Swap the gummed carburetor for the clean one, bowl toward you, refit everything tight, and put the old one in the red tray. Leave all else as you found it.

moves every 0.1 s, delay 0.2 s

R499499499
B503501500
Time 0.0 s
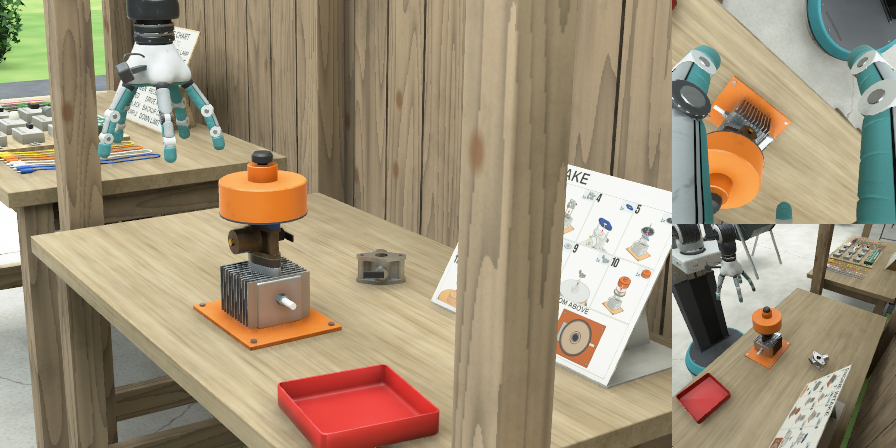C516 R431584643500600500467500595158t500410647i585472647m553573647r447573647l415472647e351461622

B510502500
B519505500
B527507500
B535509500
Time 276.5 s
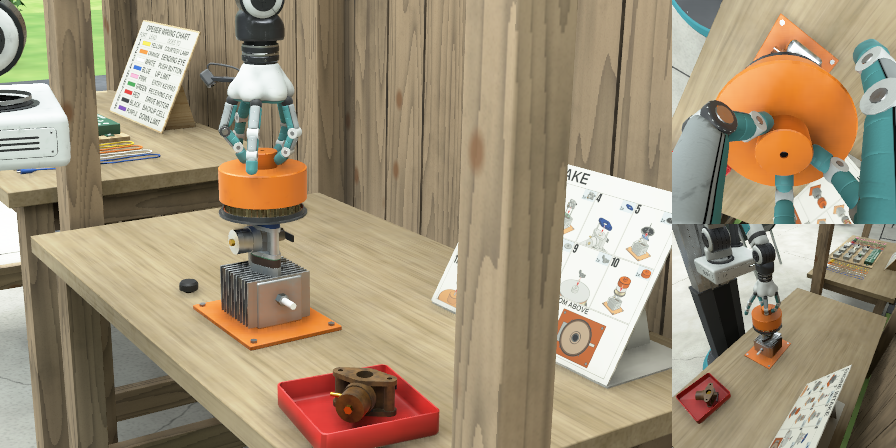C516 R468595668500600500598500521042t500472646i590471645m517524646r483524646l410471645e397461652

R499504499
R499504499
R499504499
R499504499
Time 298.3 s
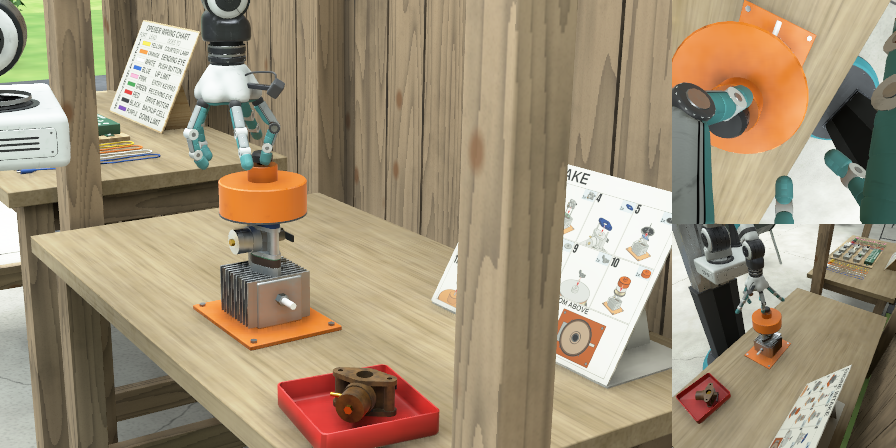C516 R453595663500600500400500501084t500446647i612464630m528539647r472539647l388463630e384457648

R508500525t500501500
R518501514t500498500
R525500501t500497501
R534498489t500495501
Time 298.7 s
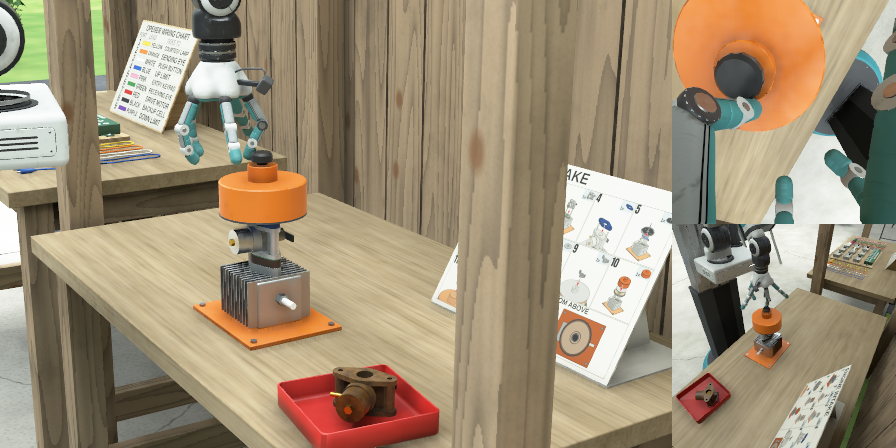C516 R452594672500600499400500500077t500456646i612464630m528539647r472539647l388463630e386458651

R539498481t500492501
R525499484
R508499494t500499500
hold
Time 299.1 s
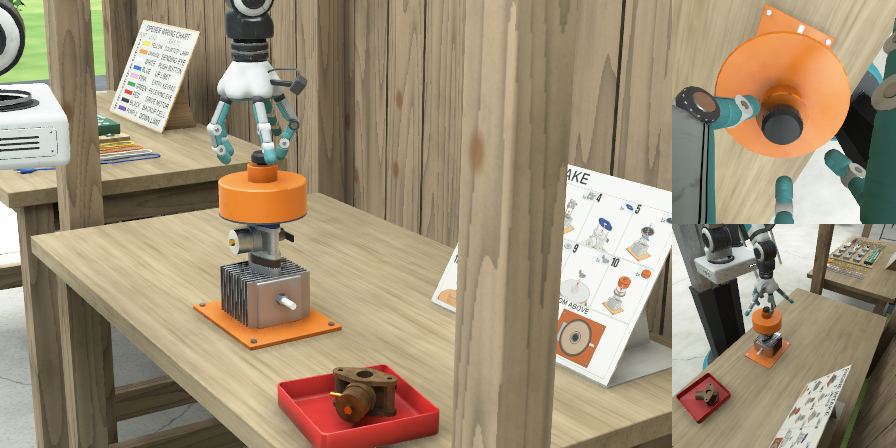C516 R467594669499600500400499499080t500452646i612464630m528539647r472539647l388463630e397461652

hold
hold
hold
Rt500503500m498497500r502497500
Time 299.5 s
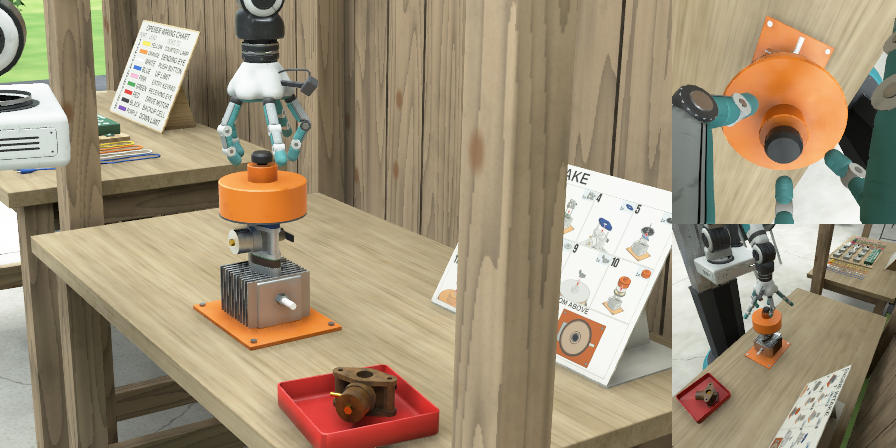C516 R468594668500600500400500500080t500452646i612464630m528539647r472539647l388463630e397461651

Rt500505500m497496500r503496500
Rm497496500r503496500
Rt500505500m497496500r503496500
Rt500505500m497496500r503495500
Rm497496500r503496500
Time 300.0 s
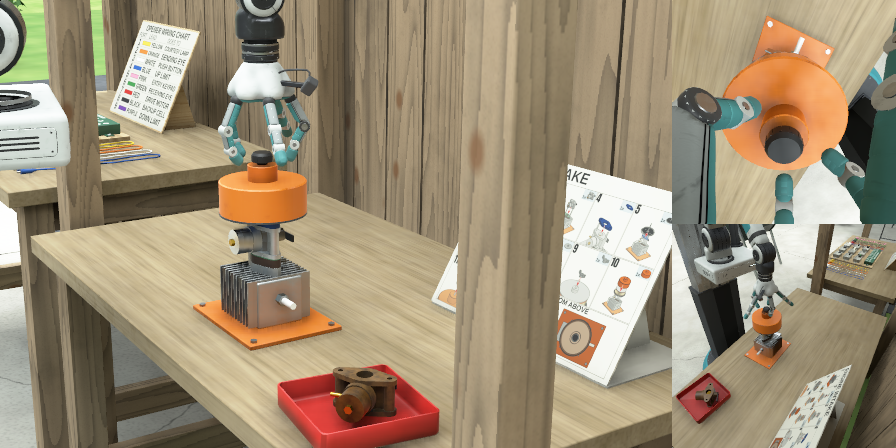C516 R468594668500600500400500500072t500456646i612464630m526536647r474536647l388463630e397461652

Rt500505500m497496500r503496500
Rt500504500m497496500r503496500
Rt500504500m497496500r503496500
Rt500504500m497496500r503496500
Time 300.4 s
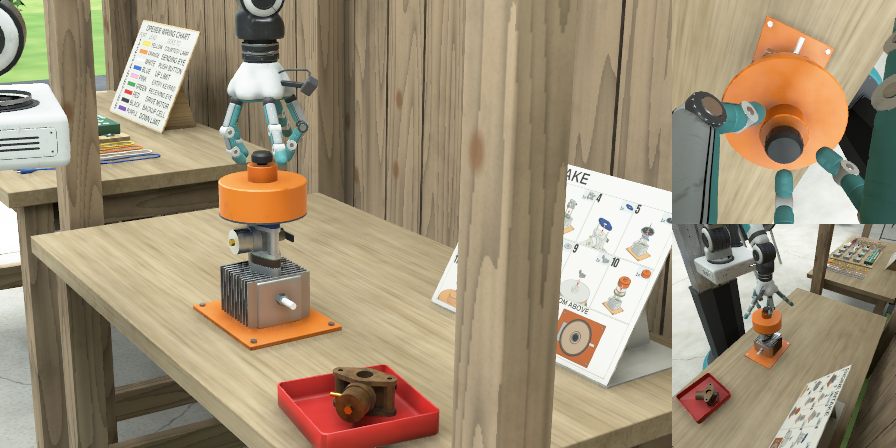C516 R468594668500600500400500500060t500462646i612464630m522531647r478531647l388463630e397461652

Rt500504500m497496500r503496500
Rt500504500m497496500r503496500
Rt500504500m497496500r503496500
Rt500504500m497496500r503495500
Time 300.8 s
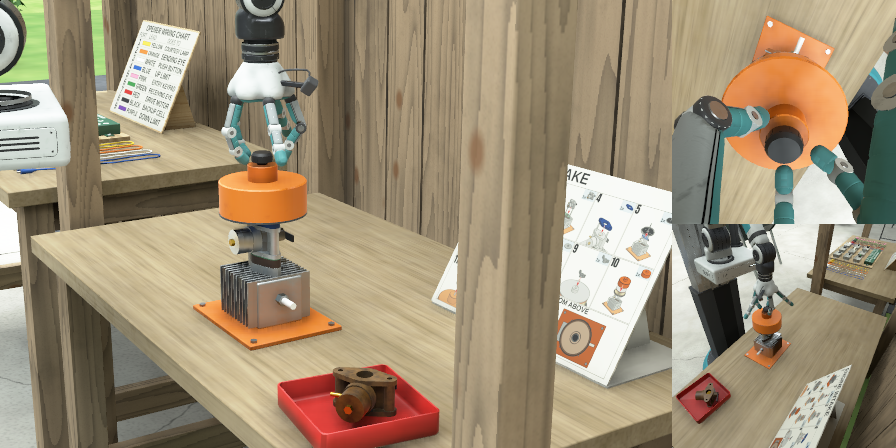C516 R468594668500600500400500500049t500467646i612464630m519526647r481526647l388463630e397461652

Rt500504500m497496500r503495500
Rt500504500m497496500r503495500
Rt500504500m497496500r504495500
Rt500504500m497496500r504495500
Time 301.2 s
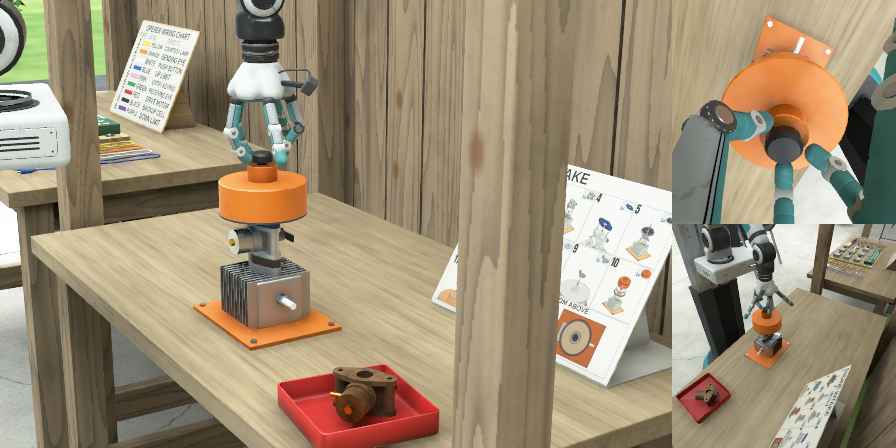C516 R468594668500600500400500500038t500472646i612464630m516522647r484521647l388463630e397461652

Rt500504500m497496499r501499499
Rt500504500m499500499
Rt500502499i501500499m498497498r503496498
Rt500506496i498500501m495493496r507492496l502501502
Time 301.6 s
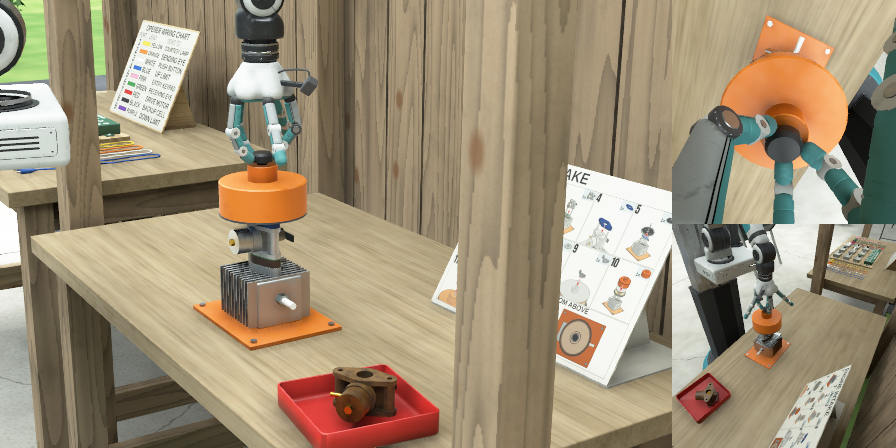C516 R468594668500600500400500500031t500476647i612464630m514519647r486518647l388463630e396461652

Rt500508495i495502505m493491495r508490495l506502505
Ri493502506m494492496l507502506
Ri494502505l506502505
Ri494502504l506502505
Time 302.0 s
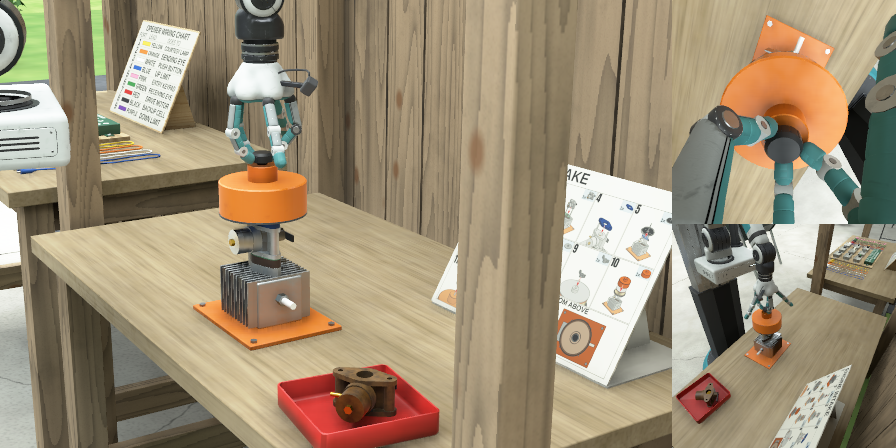C516 R468594668500600500400500500029t500477646i607465635m513518646r487517647l392465634e397461652

R500499499500513500500i496501503l506502505
R500499499500534500500i497501502l506502504
R500499499500547499500t500509496i496501503m492493496r507490495l503501502
R500499499500551499500t500511495i498501502m491492495r507489494l502501501
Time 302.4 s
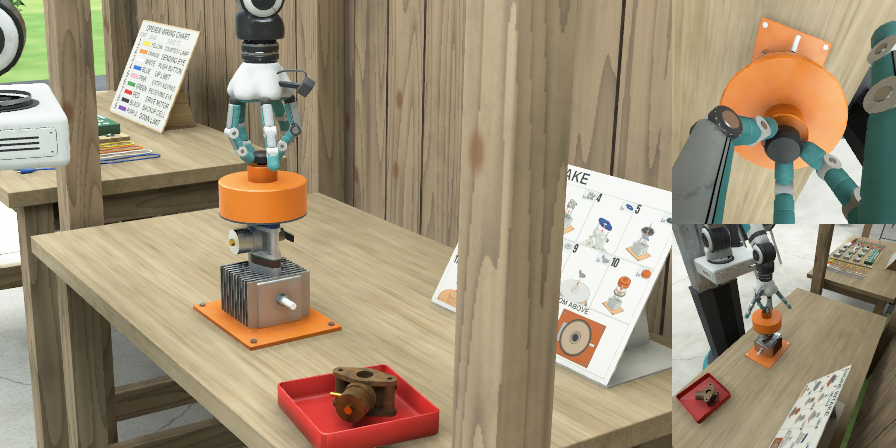C516 R468594668499600500401499515028t500477646i601467639m514518646r488518647l398467638e397461652

R500499499500551500500m490491494r508488494l504501502
R500499498500551500500t500512494
R499499498500552500500i501499499l505502503
R499499499500552500500l505502503
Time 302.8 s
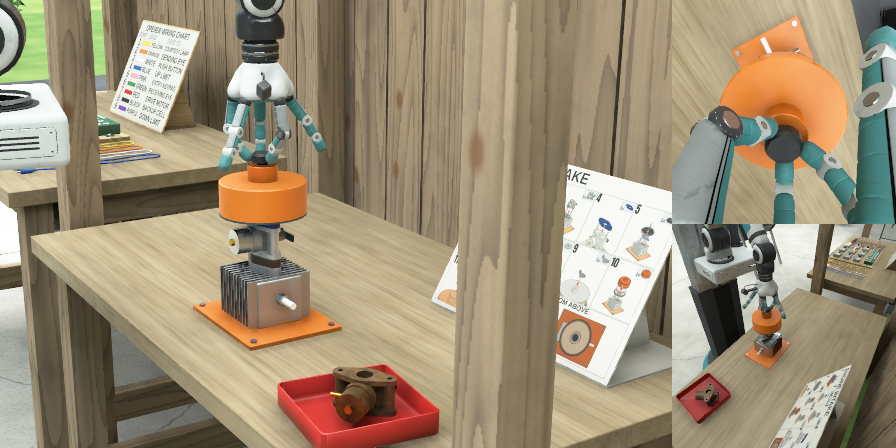C516 R468594669499600500440500580028t500477646i598468641m514518647r488517647l403468641e397461652

R499499499500552500500
R499499498500552500500
R499499498500552500500
R498499499500552500500r505487493l501500500
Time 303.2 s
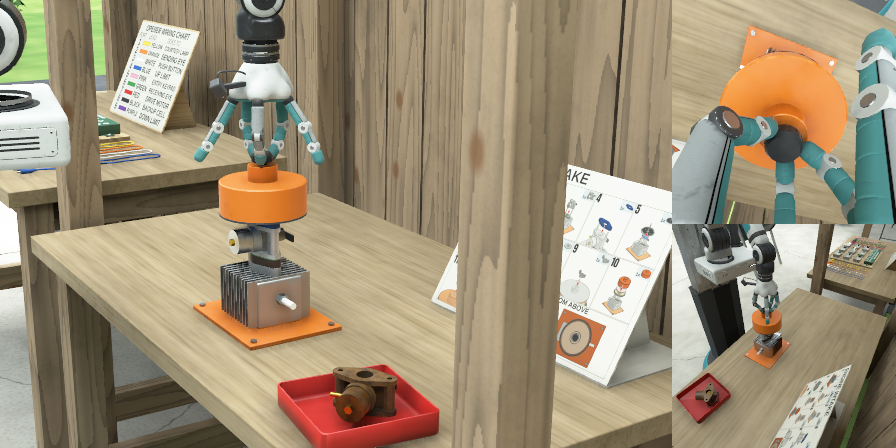C516 R468594669500600500525500597028t500477646i596468642m514517647r489518647l408470644e397461651

R498499499500552500500
R499499499500552500500m488494494r502485493l501500500
R499499499500552500500l502501501
R499499499500552500500m486495494r499484494
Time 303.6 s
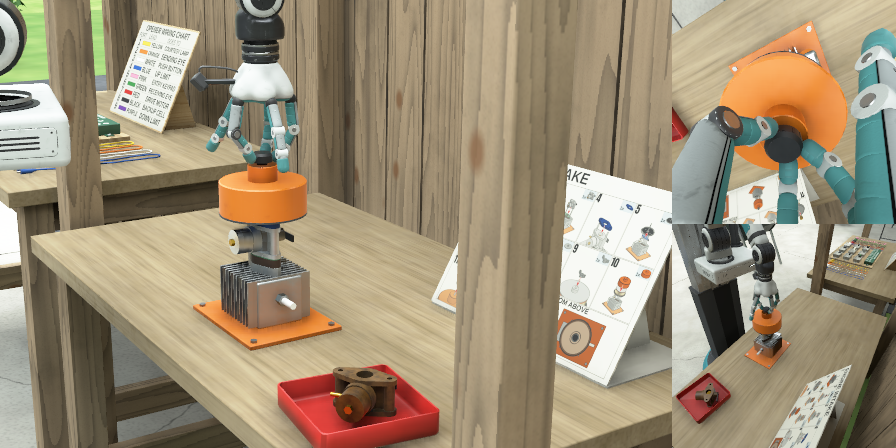C516 R468595668500600500581500558028t500477646i596468642m516515646r492519647l409470644e397461651

R499499498500552500500m487497495r497482493
R499499497500552500500t501512494m488498496r494480494
R498499496500553500500t501512494m491497496r494479493
R498499496500553500500
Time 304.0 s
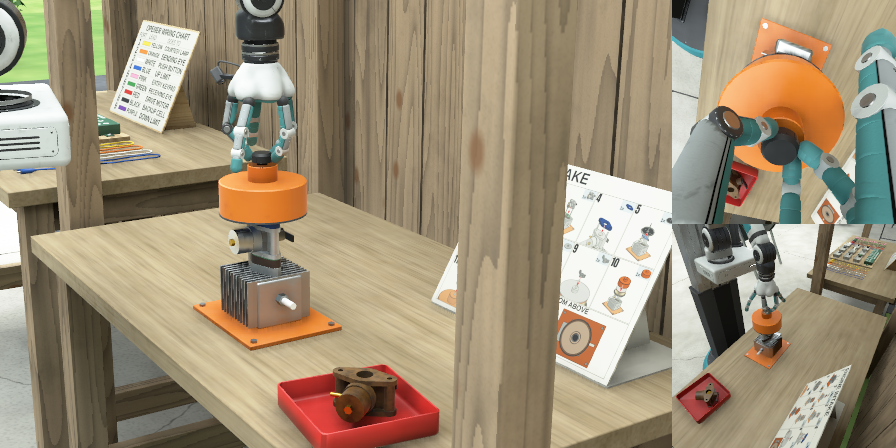C516 R468595669500600500596500474026t500478646i596468642m513514645r495521646l411471645e397461652

R497499496500553500500t501513494m491498497r492479494
R496499496500552500500t501513493m494497498
R496499498500552500500t501513493m492499497
R496499498500543501500t501513494m491498497
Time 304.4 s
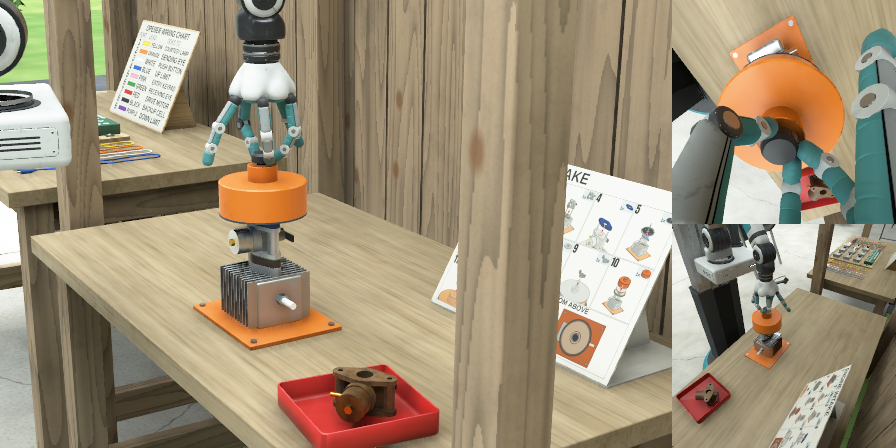C516 R469594669501600500557499418026t500477646i596468642m514514645r495520646l411471645e396461652

R496499499500522501500t501513493r494480493
Rt501513493m491496496
Rt501513493m491494495
Rt501513494
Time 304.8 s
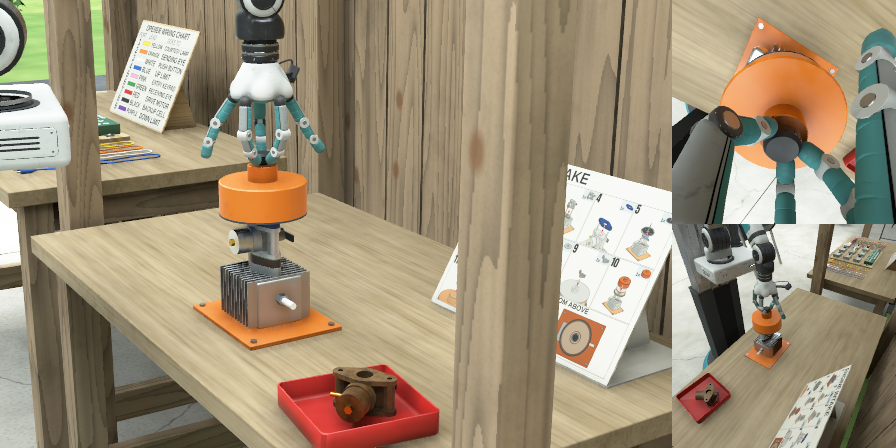C516 R468594668500600499512499401027t500477646i596468642m513517646r487517647l411471645e396461651

R499499499t501513494
Rt501513493
R499499500t501513493r501484493
Rt501513493
R499499499500500500500t501513493
Rt501513493
Rt501513493m491495496
hold
Rt501510495m493496497r504490495
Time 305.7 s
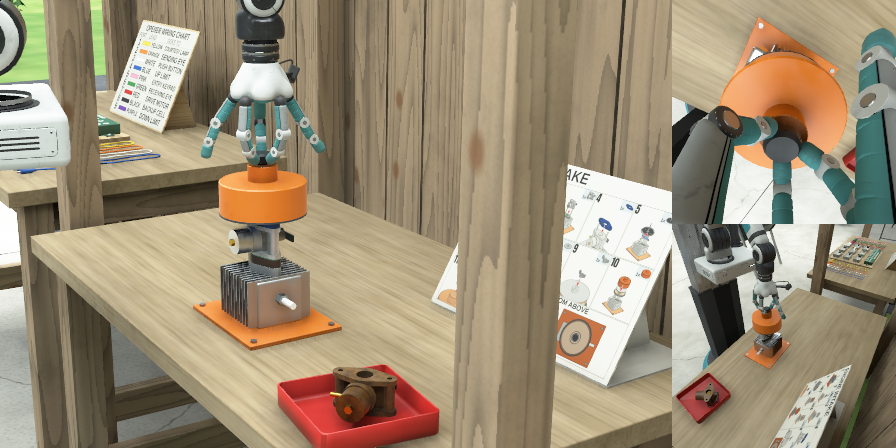C516 R468594668500600499513499401027t500477646i597468642m512517646r486516647l411471645e397461652

R499499500t500503499i501500500m498499499r501496499
R498499501501498500500t500499500m501500500r499500500
R498499501501482500500r499500500
R499500500500464500500m500500499r499499499
R499500500500456500500t500499500i499500501m500500499r499500499
R499500500500455500500t500497500i500500501m502501499r499503499l498499499
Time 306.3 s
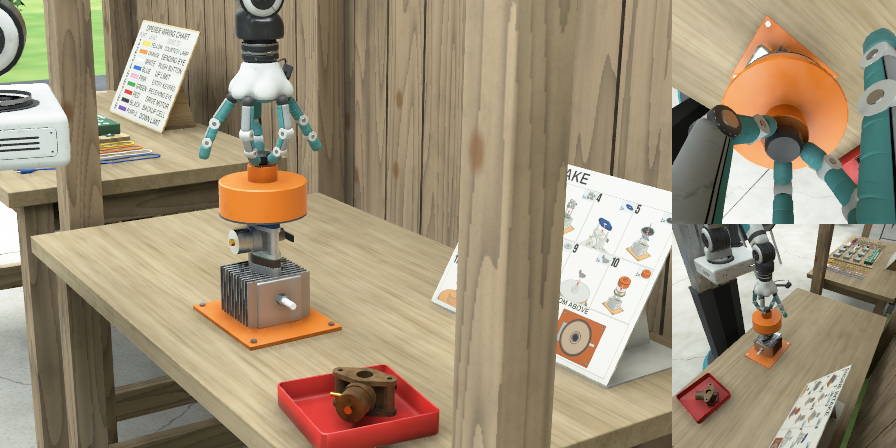C516 R468594668500600500539500408031t500475646i597468642m514519647r485517648l411471645e396461652

R500499499501456500500t500496500m503503499r498504499
R499499499501456500500t500498500i501500499r498504500
R499499499500456500500i504499497m502502500l494498497
R499499499500455500500i506498496r500502500l487496492
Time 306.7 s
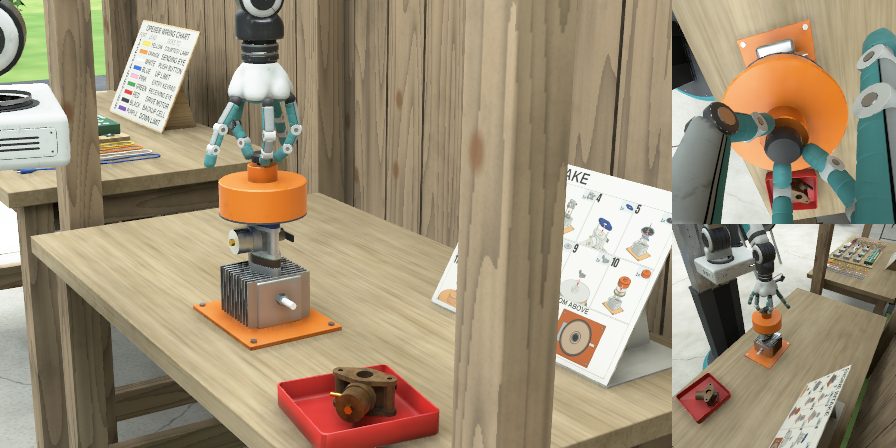C516 R468594669500600500589500454038t500472646i596469643m516521646r483521647l409471645e396461651

R499499499500455500500t500499500i511496492m500501501l485495490
R499499499500459500500i510497493l487496491
R500499499500475500500i511497491l489496492
Ri508498493l493498494
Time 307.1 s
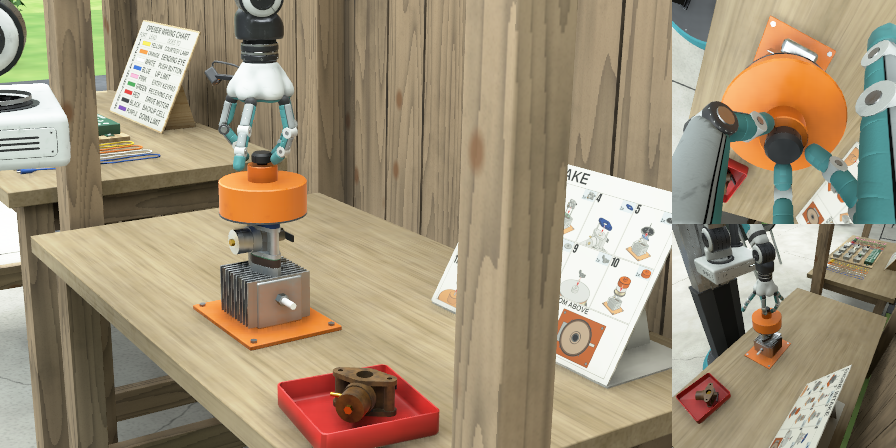C516 R468594669500600500599500512040t500472646i602467639m517523646r483522647l397467637e396461651

R499500499500499500500i507498494l496499496
Rl497499497
R499499499t500501500m499498500r502499500l497499497
Rt500504500i501500499m497496500r504496500
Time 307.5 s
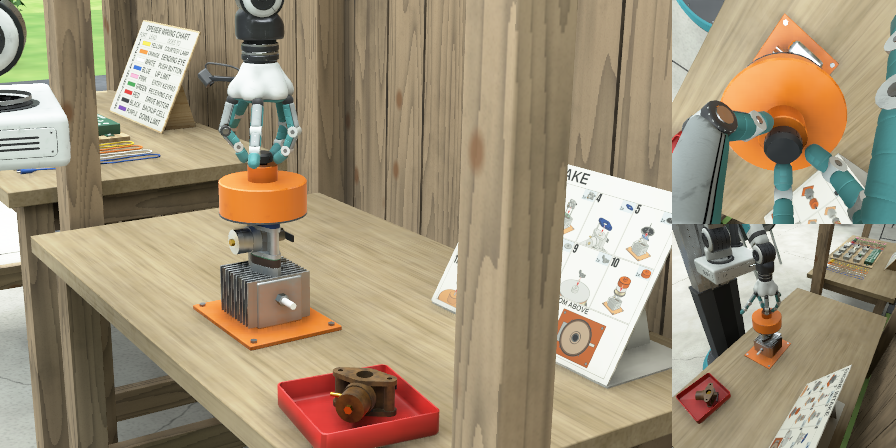C516 R468595669500600500596500527041t500471646i612464630m517523647r483522647l390465632e397461652

Rm497496500
R499499499500501500500t500504501m497496500r503496500l497499497
R499499499500505500500t500504501m497496500r503495500
R499499499500523500500t500504500m498498500r500499500
R499500498500542500500t500501499r501498499
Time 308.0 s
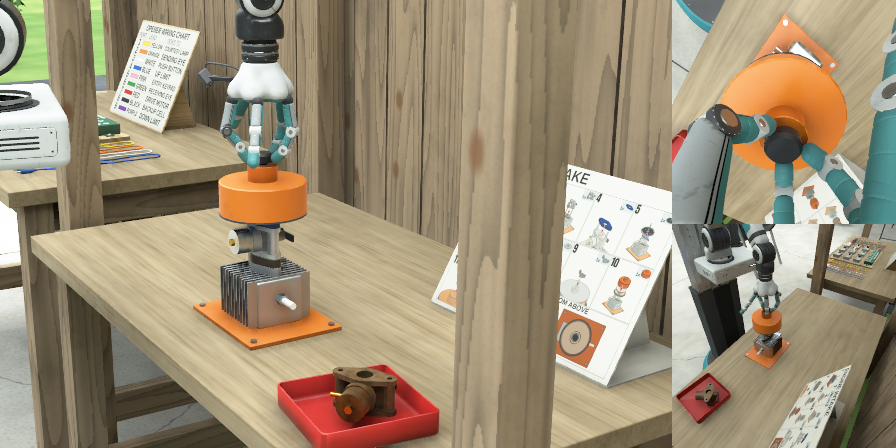C516 R468594669500600500597500526032t500475646i611464631m514519647r486519647l390465632e397461652

R499500498500550499500t500506497i501499499m496496497r503494497l498499498
R499499499500552499500t500511494i498500502m493492495r506489494l501500501
R499499499501552500500t500514493i494501505m490490493r508488493l505501504
R499499499501551500500i492502506r505487493l507502506
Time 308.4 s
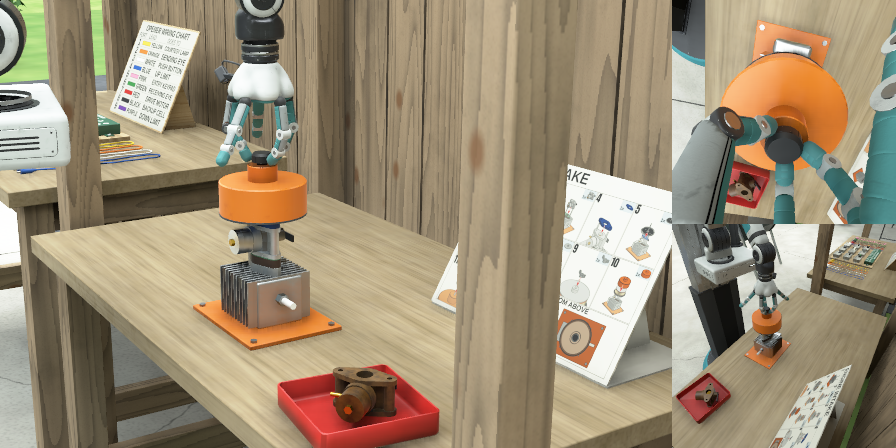C516 R468595668500600500596500473030t500477647i611464631m515518647r487519647l390464632e396461652

R499499499500552500500i493502506m488493494r501485494l507502506
R498498498500552500500i494502505m487497495r498482494l506502505
R497498498500552500500i494503504m486500496r496480494
R496499497500552500500t501511494i496502503m486502496r496479493
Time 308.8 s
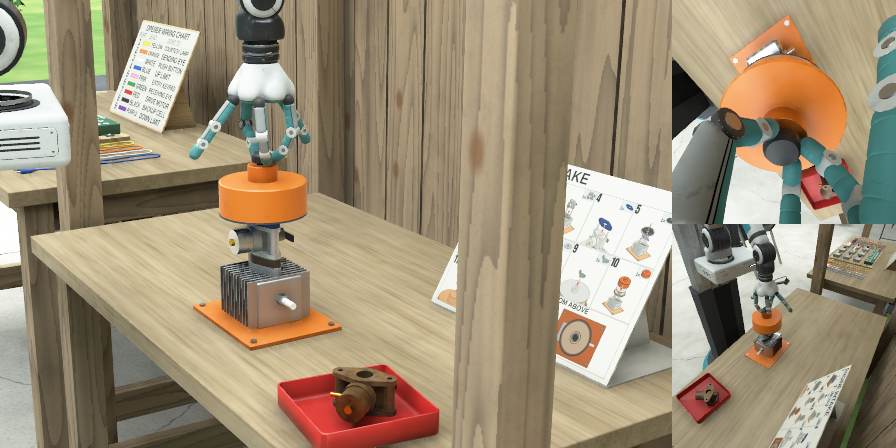C516 R468595669500600500548500412027t500479646i604466637m517512646r494523646l396466637e397461652

R496499498500553500500t501512494r494480494
R494499499500553501500t501512494r491479494
R494499501500553501500t501513493i503499498m493498497r488480495
R495499501500553500500t501514493
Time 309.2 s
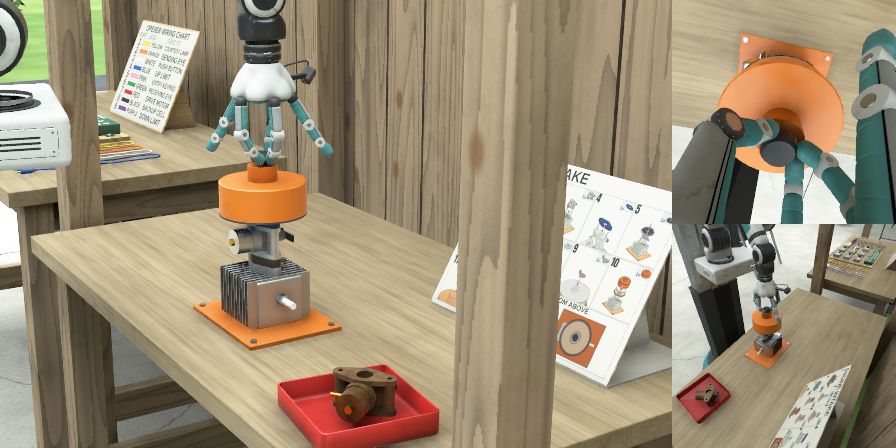C516 R469595668501600500471500404025t500479646i597469642m512514645r498521645l401467640e397461651

R496499502500544500500t501514492m494496497
R497499502500524500500t502513493m492497497
Rt502514493m489498497
Rt502514493m489496496
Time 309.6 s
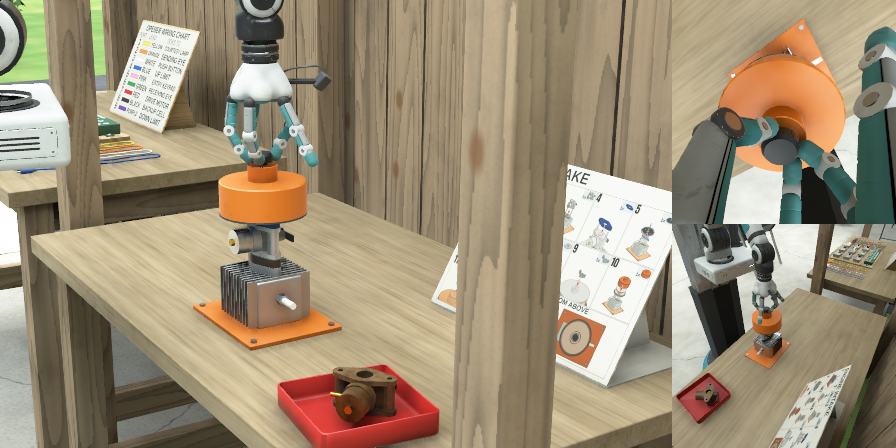C516 R468594668500600500412500452027t500477647i598468641m514515646r494521646l401467641e396461651

Rt502514493m488496495
R499499499t502514493
Rt502514493
Rt502514493
Rt502514493
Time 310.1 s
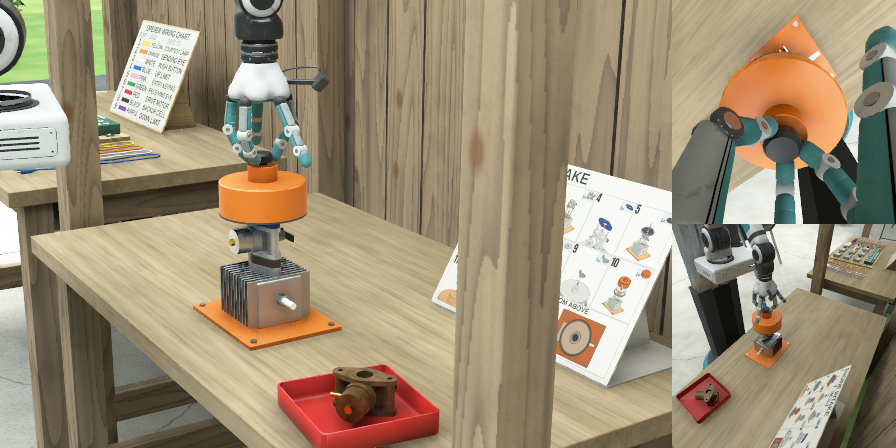C516 R468594668500600499411500454027t500477647i598468641m513516646r488518646l401467641e396461651

R499499499500500500500t502514493
Rt502514493
Rt502514493
Rt502514493
Rt501512494m493495496r501488495
R499499500t501504498i501500500m497498499r500495499l499500500
Rt500499500m500501500r499500500
Rm500501500r499500500
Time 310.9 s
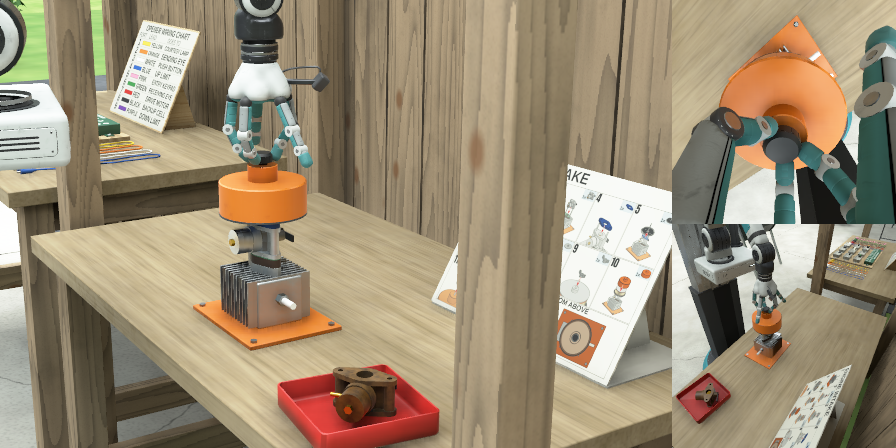C516 R468594668500600499412500453027t500477647i598468641m513516646r488518646l401467641e396461651

Rt500499500r499500500
R500500500500500500500i499500501m500501500r499500500l501500501
R500498500500499500500t500498500m501502500r497502500l500500501
R499490499t500494499i504499498m503507499r494505499l497499498
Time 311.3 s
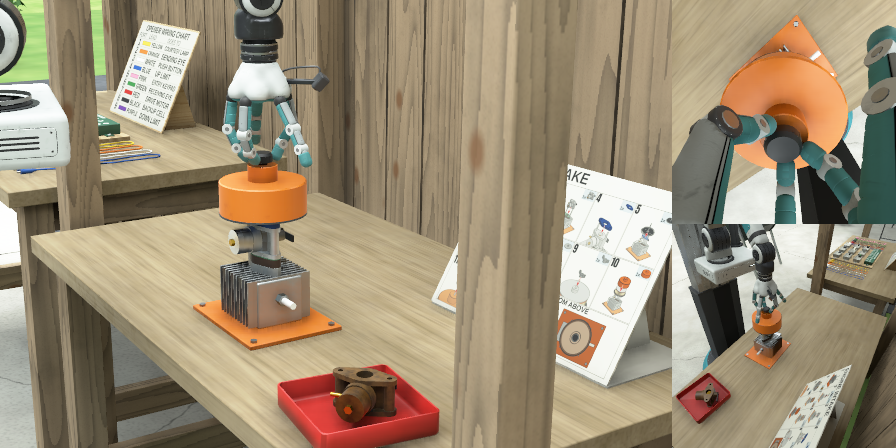C516 R468594668500600499411500454031t500475647i599468641m515518647r488520647l400467640e396461652

R499479499t500491500i507497494m506510499r492508499l493498495
R497468498t500489500i509497493m507511500r492509500l495498496
R494460498t500489500i507498495m507510500r493509500l491497492
R489457497t500489500i506498495m507509501r494509501l493498494
